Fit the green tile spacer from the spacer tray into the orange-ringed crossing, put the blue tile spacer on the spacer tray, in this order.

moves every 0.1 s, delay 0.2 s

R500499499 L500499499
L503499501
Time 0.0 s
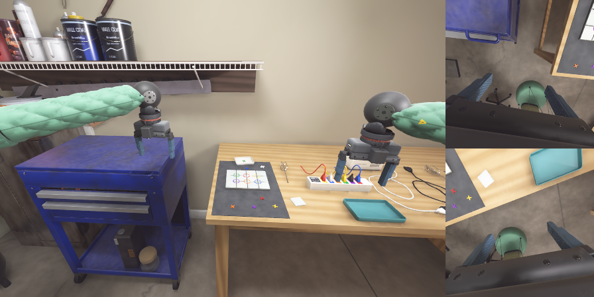C525 R604582363500600500598500482110e686544268 L441579401500600500598500482110e340541326

L507499506501500500500
L515500514502501500500
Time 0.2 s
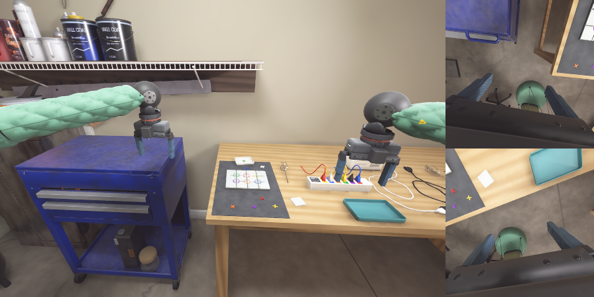C525 R604582363500600500598500482110e686544269 L441579402500600500598500482110e341541327

L523502522502501499489
R501499499 L530504529503501499500
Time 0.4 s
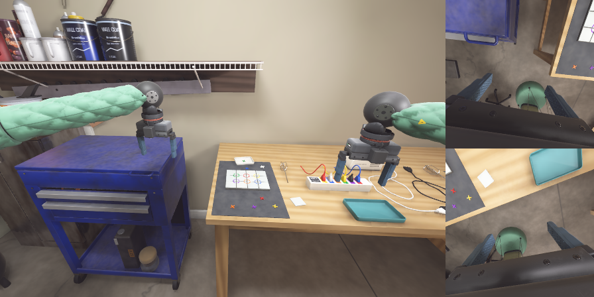C525 R604582363500600500598500482110e686544269 L443580404500600501598500482110e342541327

L535505535504502499489e536498534
L538506537504502499500e539496534
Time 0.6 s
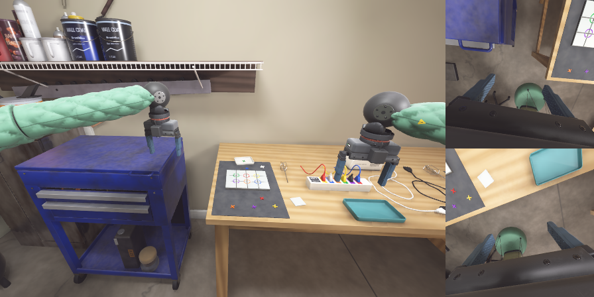C525 R604582363500600500598500482110e686544269 L451581411501600503598500481099e349541335

L538507537505502499489e539498532
L538507538506502498500
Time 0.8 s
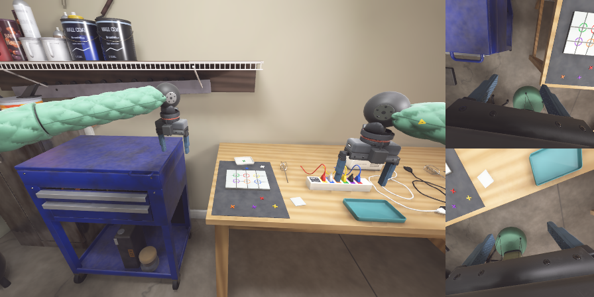C525 R604582363500600500598500482110e686544268 L459583419501600505598500479088e356539341

R499498498 L538508539506503498488
L537508538506503499500
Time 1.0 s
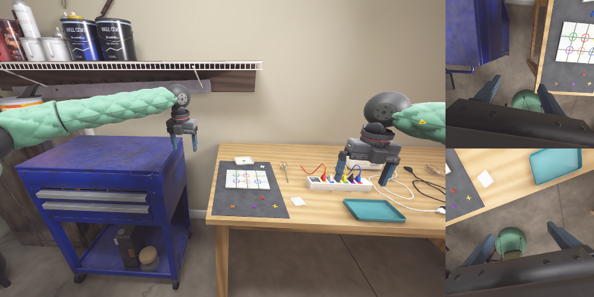C525 R604582363500600500598500482110e686544268 L467585428503600509597499478077e364539347

L538510538506502499489e545505528
L537510537506502498500e545505526
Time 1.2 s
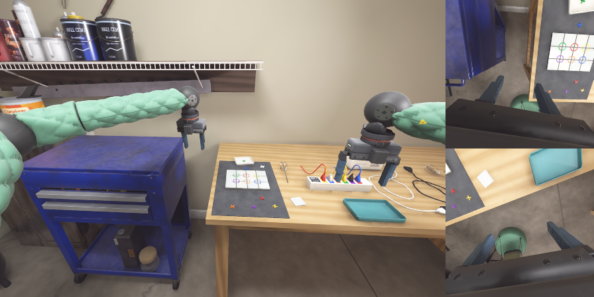C525 R604582363500600500598500482110e686544268 L475587437504599512597500475065e372541353

L536511537506503498489e543508523
L536512537506503498500e546511523
